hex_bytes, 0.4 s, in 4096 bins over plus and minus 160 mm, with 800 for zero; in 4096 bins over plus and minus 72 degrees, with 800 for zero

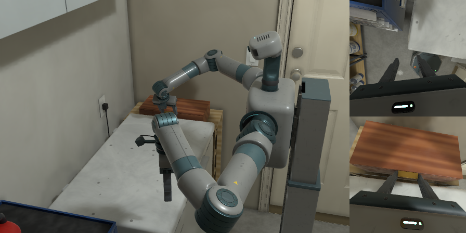R -51 985 1987, 16 82 55, 96 1 -28, 70. L -41 811 1035, 0 100 0, -4 0 100, 63. Base. Camera 1854, -1 45 89, 100 2 0

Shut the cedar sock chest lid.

7FE7F87C38007FB7FD4828007FC801800800800827800800800
